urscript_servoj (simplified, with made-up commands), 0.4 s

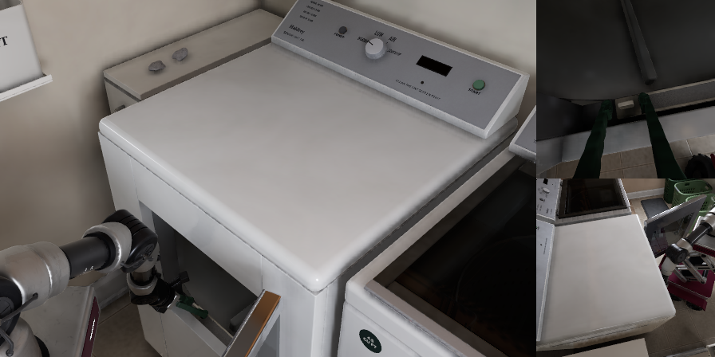R joints -60 113 19 55 -139 34 143, 296 548 368, 44 37 -82, 65 -76 1, 52. Torso joints 170. Camera 450 -563 1763, 4 77 -63, 100 -6 0
servoj([-1.0484, 1.9774, 0.3295, 0.9575, -2.4233, 0.5994, 2.4945])
rq_move(118)
set_torso([0.170])

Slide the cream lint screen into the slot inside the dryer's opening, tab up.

servoj([-1.0117, 1.8570, 0.3489, 1.1941, -2.4916, 0.7062, 2.5698])
